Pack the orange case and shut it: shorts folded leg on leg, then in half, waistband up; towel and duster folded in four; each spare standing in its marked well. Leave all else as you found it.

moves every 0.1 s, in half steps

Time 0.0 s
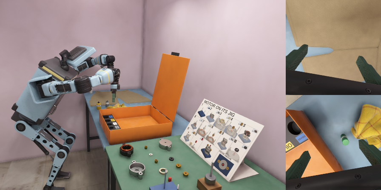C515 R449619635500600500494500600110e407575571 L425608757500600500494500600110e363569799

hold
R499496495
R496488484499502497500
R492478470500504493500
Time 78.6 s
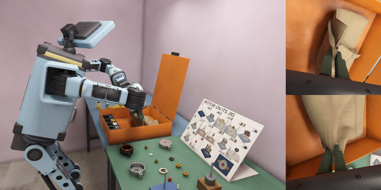C515 R505630560535593508587464535007e493568479 L489631602536593508586464535008e428554656

R467528488498500503500e488550489 L467528488498500503500
R464532486498500503500e487550490 L465532489499500506500
R466528487498500503500e485544489 L466528487
R466528487498500503500e483544490 L466528487500502504500
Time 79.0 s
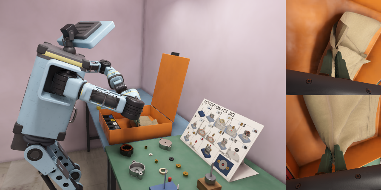C515 R498636557533594507587467535007e490579477 L482637599533594507587467535008e427558657

R466530487497502505500e483544490 L466528487499502506500
R466528487e483542490 L466528487497500505500
R466528487498500503500e483540490 L466528487498500503500
R467524488500500504500e483536490 L467526488500500504500
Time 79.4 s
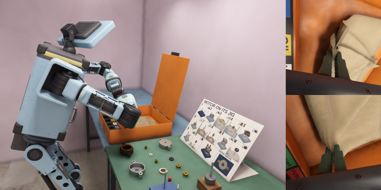C515 R491643555530595506589470535007e486588475 L474643596530595506589470535008e426561657

R472522489500500504500e484530491 L474520490
R480518491498500503500e487522495 L480514491498500503500
R487512495e492514498 L485512494
R492504498
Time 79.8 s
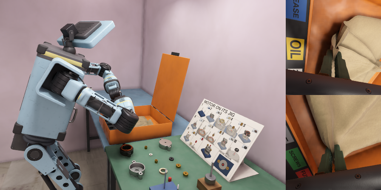C515 R486646553528596505589472536007e484593474 L470646594528596505589472536008e426564656

hold
hold
hold
R500502500500500500503e494508499 L499502502500500500505
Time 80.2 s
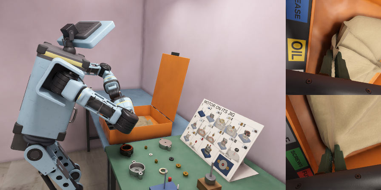C515 R486647553528596505589472536007e484593474 L470647594528596505589472536008e426564656

R500504500500500500513e491514500 L499502502500500500512
Re489516499 L498502499
R498504499500500500510 L500502500500500500510
L500504500
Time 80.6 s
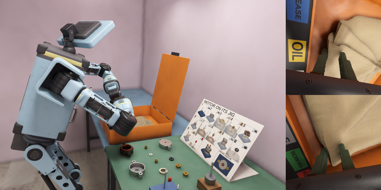C515 R486647553528596505589472536030e482596473 L470647594528596505589472536030e426564656

R500504500
hold
hold
hold
